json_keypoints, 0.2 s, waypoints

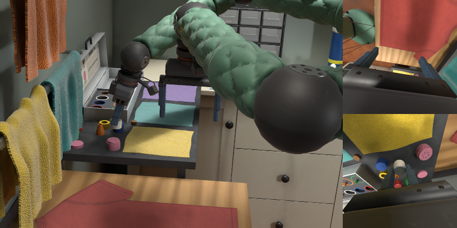R 861 -226 65, 26 1 -97, 0 100 1, 31. L 620 161 252, 0 0 -100, 100 0 0, 110. Base. Camera 562 1331 708, 8 -93 -37, -99 -10 4
{"right": {"points": [829.9, -226.7, 180.6, 861.0, -251.4, 64.5, 860.9, -200.4, 64.8]}, "left": {"points": [620.2, 161.2, 371.9, 684.7, 161.0, 251.6, 554.7, 161.2, 252.1]}, "base": [0.0, 0.0, 0.000]}

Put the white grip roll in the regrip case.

{"right": {"points": [836.5, -244.1, 198.4, 867.3, -267.7, 82.3, 867.3, -219.1, 82.6]}, "left": {"points": [620.1, 161.7, 371.9, 684.6, 161.6, 251.7, 554.6, 161.7, 252.2]}}
